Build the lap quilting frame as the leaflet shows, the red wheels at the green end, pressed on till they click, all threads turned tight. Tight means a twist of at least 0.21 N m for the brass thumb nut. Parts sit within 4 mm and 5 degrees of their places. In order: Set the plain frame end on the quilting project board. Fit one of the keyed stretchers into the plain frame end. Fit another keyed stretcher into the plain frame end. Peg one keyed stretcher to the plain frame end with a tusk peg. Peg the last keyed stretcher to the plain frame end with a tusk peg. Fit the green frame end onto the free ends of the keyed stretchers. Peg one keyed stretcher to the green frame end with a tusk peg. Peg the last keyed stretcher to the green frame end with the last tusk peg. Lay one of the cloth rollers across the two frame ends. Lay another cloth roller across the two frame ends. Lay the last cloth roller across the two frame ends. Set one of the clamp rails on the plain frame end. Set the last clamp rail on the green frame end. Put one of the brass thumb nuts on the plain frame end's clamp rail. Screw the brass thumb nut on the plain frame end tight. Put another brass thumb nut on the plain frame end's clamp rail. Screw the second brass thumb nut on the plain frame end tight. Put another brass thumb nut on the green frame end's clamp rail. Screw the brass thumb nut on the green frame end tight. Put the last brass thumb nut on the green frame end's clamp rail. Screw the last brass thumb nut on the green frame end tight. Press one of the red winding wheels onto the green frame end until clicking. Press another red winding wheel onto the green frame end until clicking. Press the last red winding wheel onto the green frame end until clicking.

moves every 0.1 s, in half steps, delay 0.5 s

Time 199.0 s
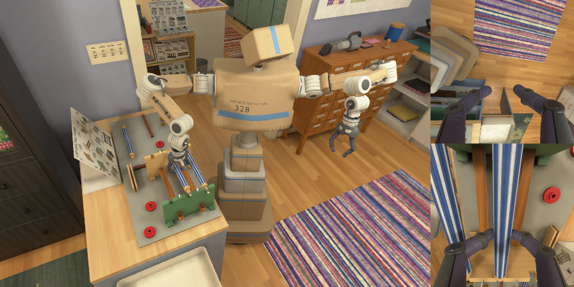C543 R463734452490598515410498457021t500482645i500519646e444636474 L646698451500599483559486420035t500526646i500475647e688627497

R502506496
R502504496501500502500
hold
hold
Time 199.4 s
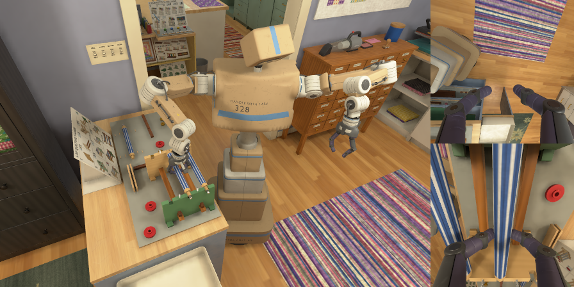C543 R463736452487597520410497457021t500482645i500519646e447638471 L646698451500599483559486420035t500526646i500475647e688627497

R503502498t500519492i500468483
Rt500506498i500490497
Rt500499500i500501500
Rt500497500i500503500
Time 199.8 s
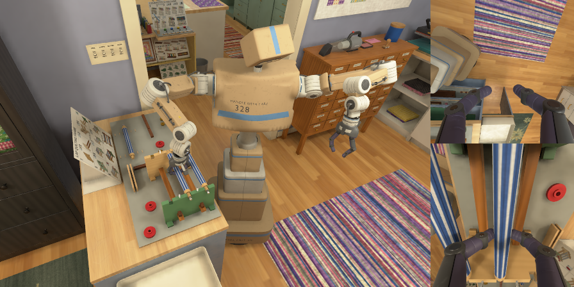C543 R463737452487597522410497457021t500482645i500519646e448638470 L646698451500599483559486420035t500526646i500475647e688627497

Rt500495500i500506500
Rt500492501i500507500
hold
Rt500496501i500503500
R502494496t500499500
R504474492
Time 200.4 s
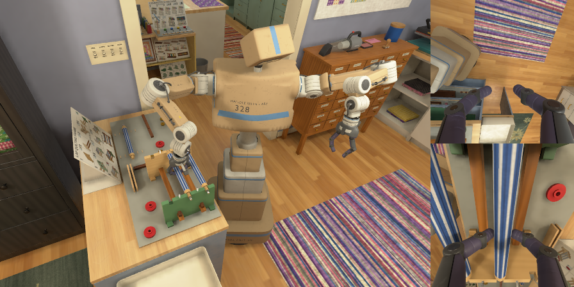C543 R463737451487597522410497457026t500479645i500522646e448638470 L646698451500599483559486420035t500526646i500475647e688627497

R506456488500504500500
R501450487498518504500
R490458490494536509500
R481474494491550511500
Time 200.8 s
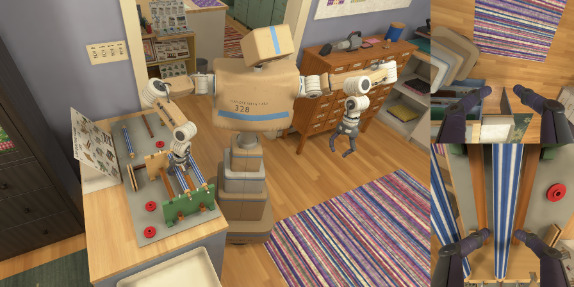C543 R463737451487597522410497457039t500472646i500528647e448638470 L646698451500599483559486420035t500526646i500475647e688627497

R475488496489560513500
R472494498489564515500e467502526
R473494500489564515500e470502527
R471494501489564515500e468504528
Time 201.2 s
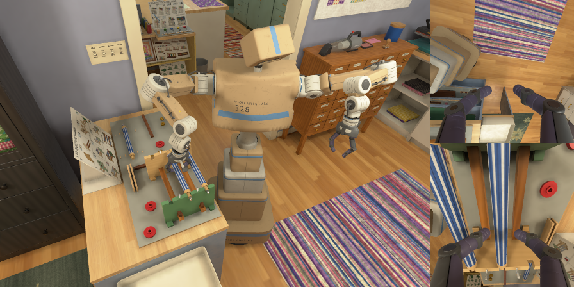C543 R463729450487597521406495465039t500472646i500528646e449634471 L646698451500599483559486420035t500526646i500475647e688627497

R471494501488564514500
R472494498486564515500
R472494498489564515500
R473494500489564515500e482498520
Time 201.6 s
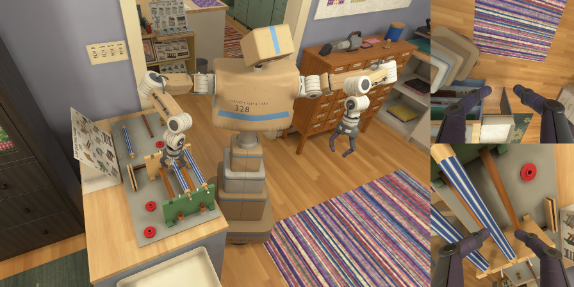C543 R456725449487597519403484515039t500472646i500528646e444633476 L646698451500599483559486420035t500526646i500475647e688627497

R473494500489564515500e484492522
R473494500489564515500
R470494500488564514500
R472496498486564515500
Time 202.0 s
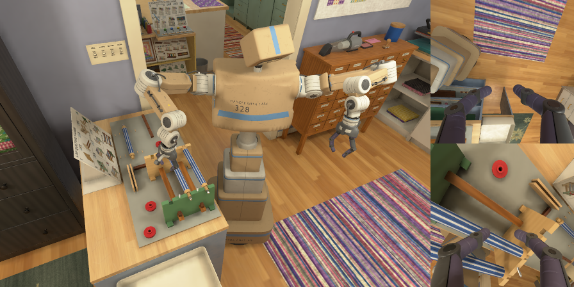C543 R450724450485597517422478559039t500472646i500528646e440634479 L646698451500599483559486420035t500526646i500475647e688628497

R473496500486566515500
R473498500485564513500
R473500500487564512500
R473502500487564512500
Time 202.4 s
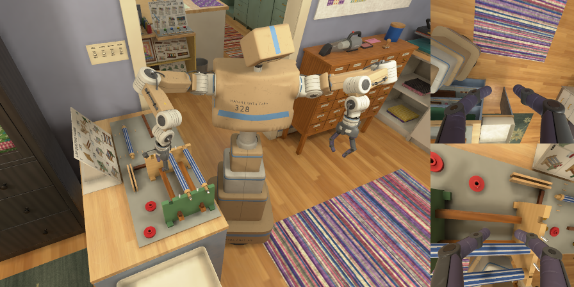C543 R444723450483597516454477586039t500472646i500528646e439632481 L646698451500599483559486420035t500526646i500475647e688627497

R472502498484564512500
R472500498484562512500
R473500500485562511500
R476500500485560511500
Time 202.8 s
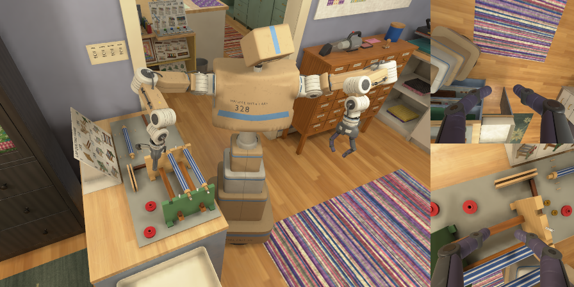C543 R436722451481597514507487599039t500472646i500528646e435635484 L646698451500599483559486420035t500526646i500475647e688627497

R477500499487554509500
R482500498491542509500
R489500498495528506500
R497500500495514504500
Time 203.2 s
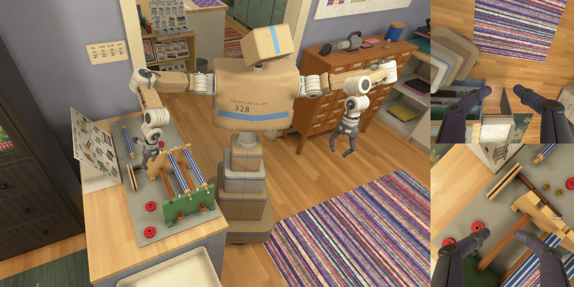C543 R430722451480597513551500586039t500472646i500528646e433636487 L646698451500599483559486420035t500526646i500475647e688627497

R502500499
R503500498500500500500
hold
hold
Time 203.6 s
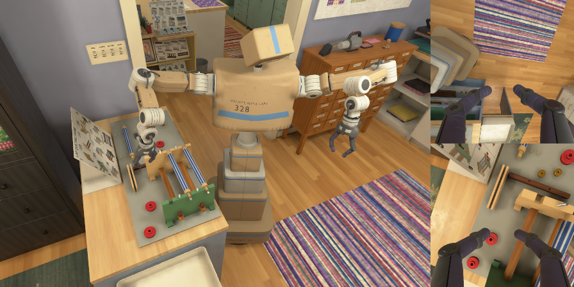C543 R425722451478597512575509565039t500472646i500528646e432636488 L646698451500599483559486420035t500526646i500475647e688627497

B500500499
B501501491
B503503478
B506505464
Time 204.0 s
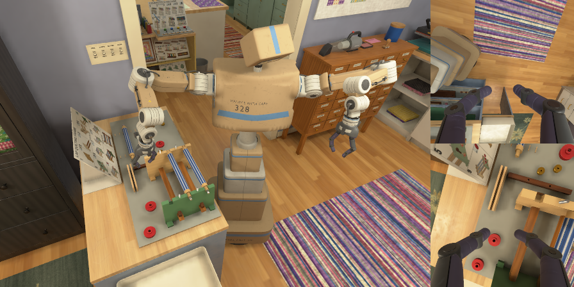C543 R425722451478597512577510563039t500472646i500528646e432636489 L646698451500599483559486420035t500526646i500475647e688627497

B507507450
B508508440
B510508432
B511509427
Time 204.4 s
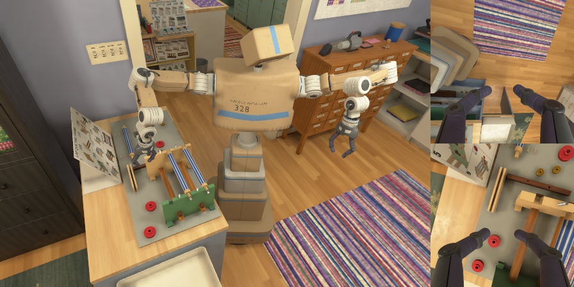C543 R423722455478597512578510561039t500472646i500528646e431636492 L644698448499599483557486419035t500526646i500475647e688627493

B511510424
B510509427
B510508432
B509508440
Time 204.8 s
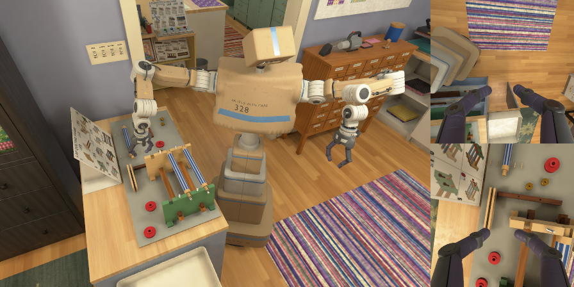C543 R416722474481597516588510547039t500472646i500528646e429636510 L632698431497599483542486410035t500526646i500475647e683627468

B507507450
B505505462
B503503477
hold
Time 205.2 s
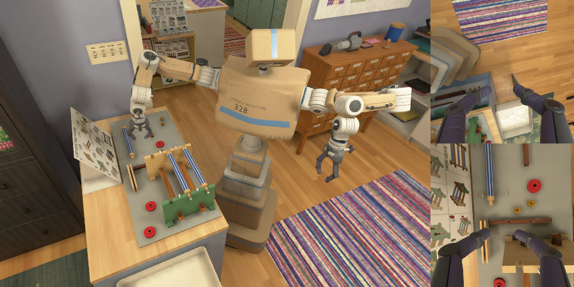C543 R411722502484597519596510527039t500472646i500528646e431636534 L613698413493599485522487403035t500526646i500475647e670627439

hold
hold
hold
R503498500
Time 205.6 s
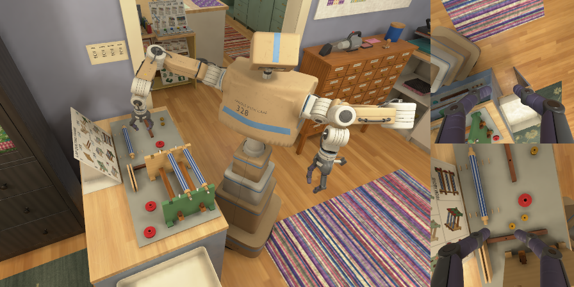C543 R410723515487597521598510517039t500472646i500528646e434637546 L602699404491599486511487402035t500526646i500475647e661626426

hold
hold
hold
R495506506496516505500t500501500i500498500
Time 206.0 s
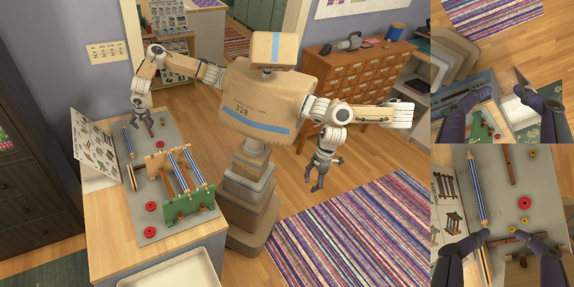C543 R410723516487597521598510516039t500472646i500528646e434637549 L601698405491599485511486401035t500526646i500475647e659625424

R488514511494536509500t500506499i500491498
R482522516492552513500t500503499i500495499
R478524518489558515500t500508498i500488497e496514508
R477526519489562515500t500498501i500504501
R474526519488564518500
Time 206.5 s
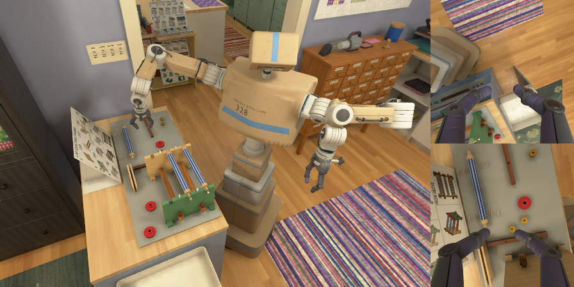C543 R410723517487597521599511512039t500472646i500527646e434638549 L601698404491599486511486401035t500526646i500475647e659626424

R477528519488564518500i500507502
R477528519488564518500
R477526519487562517500
R477526519487562517500
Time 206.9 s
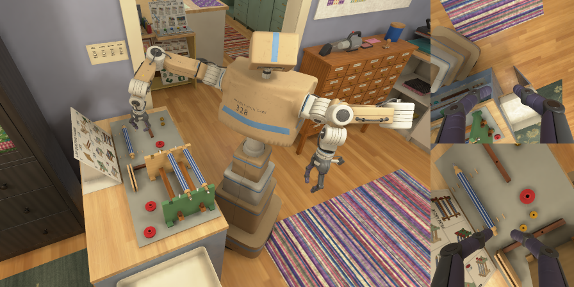C543 R406728519486597520595519477025t500478644i500519645e433640550 L601699405491599486511487401035t500526646i500475647e659626424

R476526518487564517500
R476528518486564515500
R477528519486562515500
R478526518486562515500
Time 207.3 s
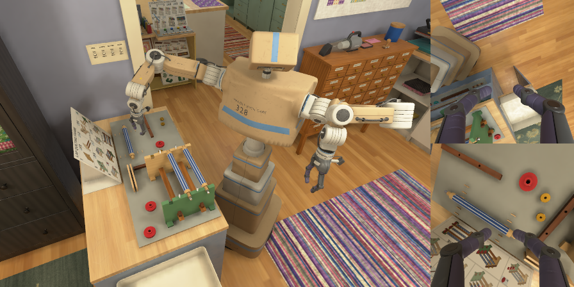C543 R400735523483597520571526435035t500474646i500525647e432645553 L601698405491599486511486401035t500526646i500475647e659626424

R477526519486564518500e497530510
R477526519486562518500
R477526519485562516500
R476528518485564516500
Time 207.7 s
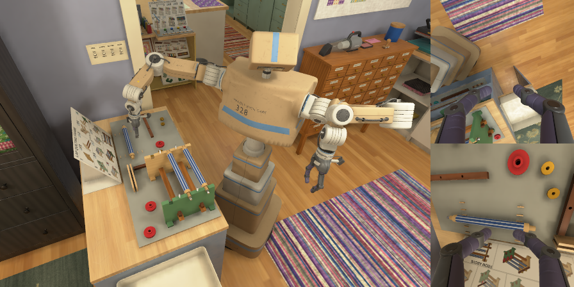C543 R394742527481596519526523406035t500474646i500525647e431651555 L601698405491599486511486401035t500526646i500475647e659626424

R476528518485564516500
R478526518483562515500
R478526518482562516500
R477526519482560516500
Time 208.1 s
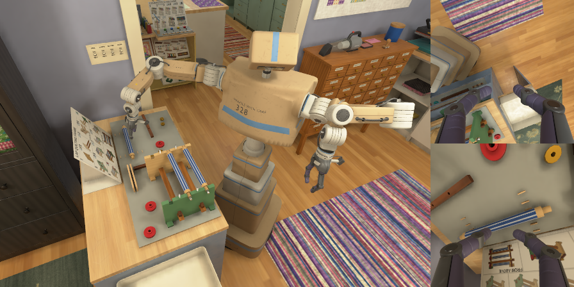C543 R389747530479596518484515402035t500474646i500525647e431655556 L601698405491599485511486402035t500526646i500475647e659625424

R478524518483558515500
R482522516485554513500
R484516512488542511500
R489510508493528507500
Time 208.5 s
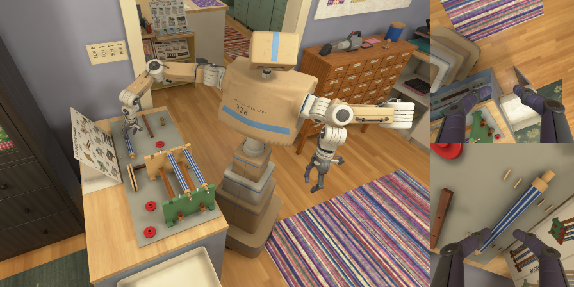C543 R383754534477596518440501420035t500474646i500525647e431660556 L601698405491599486511486401035t500526646i500475647e659625424

R496502505495516504500
hold
R503496500
hold
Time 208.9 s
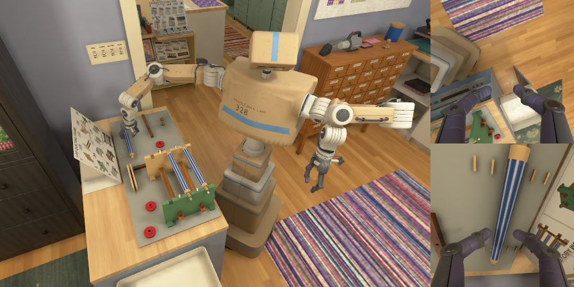C543 R378760537475595517414486451035t500474646i500525647e431664556 L601698405491599485511486401035t500526646i500475647e659625424

R503498500
R500510503
R495526506
R493534507
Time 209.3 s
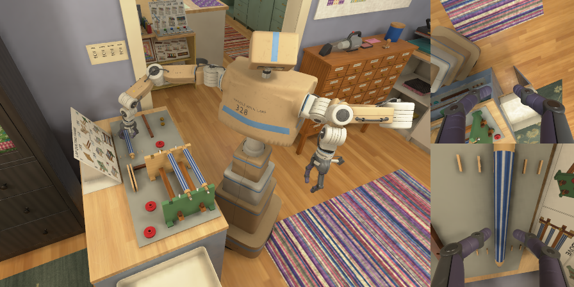C543 R377761538475595516410483460035t500474646i500525647e431665556 L601698405491599485511486401035t500526646i500475647e659625424

R493532507
R495528506
R497524507
R500514503
R501502502
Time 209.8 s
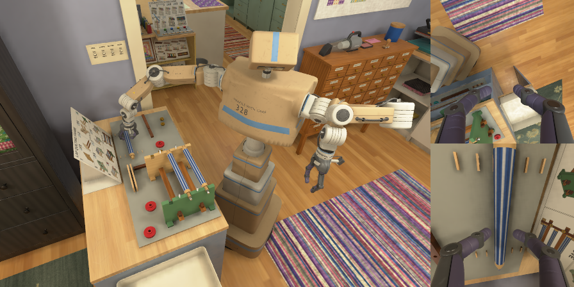C543 R376764538475595517410483460035t500474646i500525647e431667554 L601698405491599485511486401035t500526646i500475647e659625424

hold
Rt500498501
Rt500503501i500495500
Rt500504501
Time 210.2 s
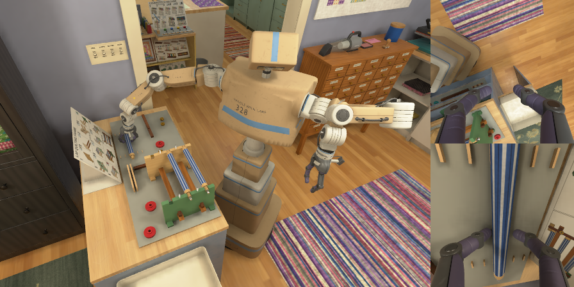C543 R375771540475595517410483460034t500475646i500525647e431672550 L601698405491599485511486401035t500526646i500475647e659625424

R501502502500500503500t500504500i500495500
R498502501t500505500i500495500
Rt500506500i500499500
hold
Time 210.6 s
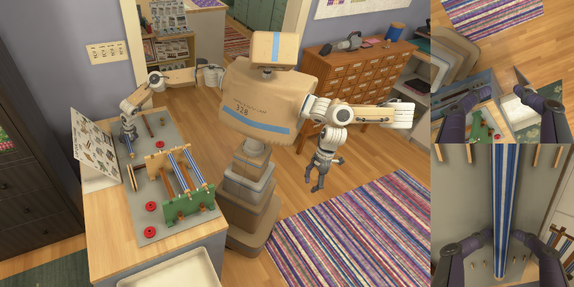C543 R375771540475595517410483460033t500475646i500525647e431672550 L601699404491599486511487401035t500526646i500475647e659625424

R498502501t500506500
Rt500502499i500498499
Rt500513495i500481493
Rt500524489i500465483
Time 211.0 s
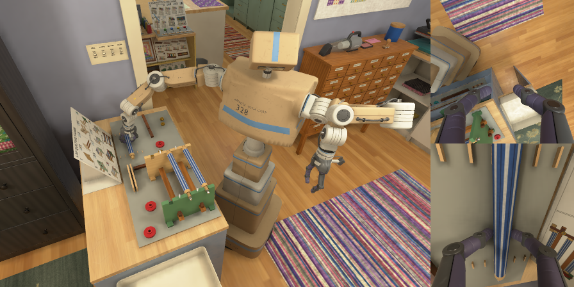C543 R375771540475595517410483460026t500478646i500520647e431672550 L601699404491599486511487401035t500526646i500475647e659625424

R498498501t500532483i500457474
R500476500t500531484i500459475
R502452499500498500500t500528486i500462478
R513428488500488497500t500521491i500469485
R524416472501474494500t500515495i500477491
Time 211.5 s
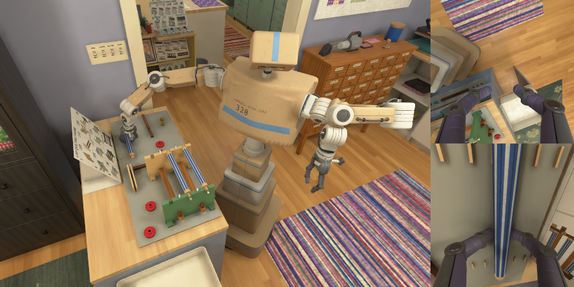C543 R375771540475595517410483460024t500479646i500520646e431672550 L601699404491599486511487401035t500526646i500475647e659625424

R536408454504458492500t500518493i500473488
R544408441506446488500t500522491i500469485
R549406435505438486500t500525488i500465481
R549406435505438486500t500527486i500462478
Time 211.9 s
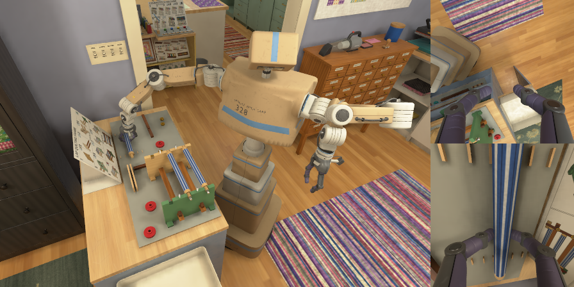C543 R374767540474595517410483459021t500481645i500518646e431669553 L600698405491599486511486401035t500526646i500475647e659625424

R551406434505436486500t500530484i500458474e501454477
R550410432507438485500t500529485e503440463
R551418434507436485500e504440455
R550434432505436486500e507450458
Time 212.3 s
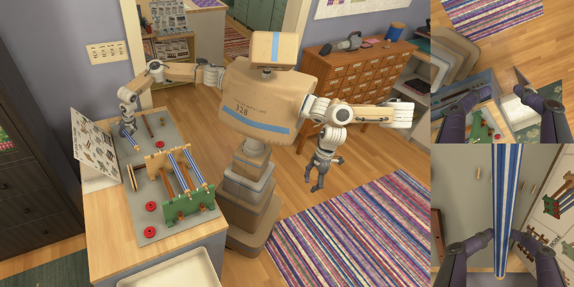C543 R382747529476597511428490432021t500481646i500519646e431659559 L601698405491599485511486402035t500526646i500475647e659625424

R551462431502436489500e505468459
R552484432499434491500e503482463
R551494431497432492500
R551496431497432492500
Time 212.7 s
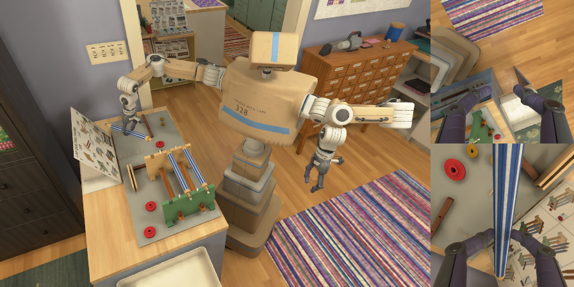C543 R391731517481598505460497409021t500482645i500519646e431651557 L601698405491599486511486401035t500526646i500475647e659626424

R553496430496432495500
R552498432495434496500
R550496432493434497500
R551496431493434497500
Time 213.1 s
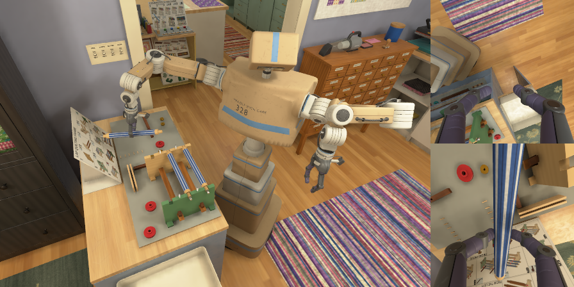C543 R403723501488599498512500401021t500482645i500519646e432643548 L601698404491599486511486401035t500526646i500475647e659626424

R551496431493434497500e512486452
R551496434492434499500
R551494434490434503500
R551494434486434505500
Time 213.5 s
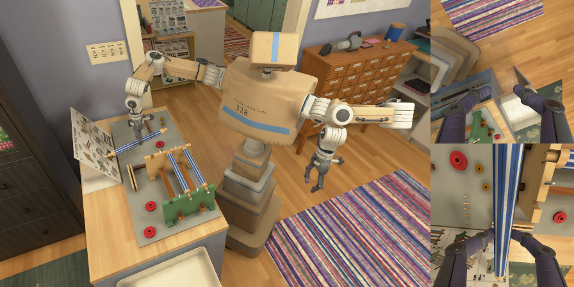C543 R412723487493599493552497415021t500482645i500519646e433642542 L601698404491599486511486401035t500526646i500475647e659626424

R550492432485434506500
R550494432487434507500
R551494434487436507500
R549496435486438505500
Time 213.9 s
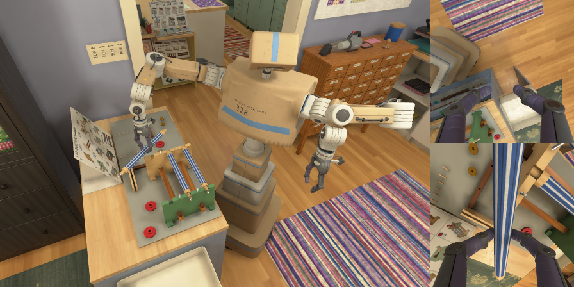C543 R424723471501599485589493455021t500482645i500519646e436640531 L601699404491599485511486401035t500526646i500475647e659625424

R544506441486442505500
R535518450489450505500
R522530469492470503500
R510536490496488501500
